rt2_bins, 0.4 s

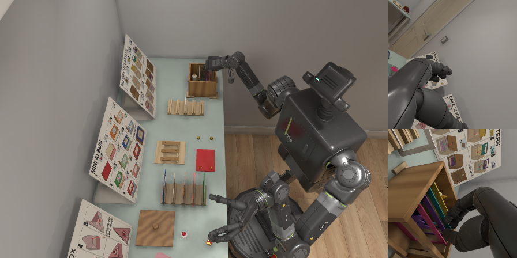R 98 -720 147, -15 -57 -80, 93 -36 8, 5, tips 15 37 124, 23 58 126, 8 56 125, -10 43 56, -22 42 51. L 535 189 496, 90 -43 0, -43 -90 -5, 96, tips 15 12 123, 21 -106 124, 4 -106 125, -13 -107 122, -28 -104 102. Base. Camera 746 507 1393, -25 -56 -79, -92 40 1

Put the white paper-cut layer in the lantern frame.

0 185 159 140 128 128 128 239 128 127 128 128 127 128 127 128 128 128 127 132 129 126 130 128 128 128 128 128 128 0 128 128 128 128 128 128 128 128 128 128 128 128 128 128 128 128 128 128
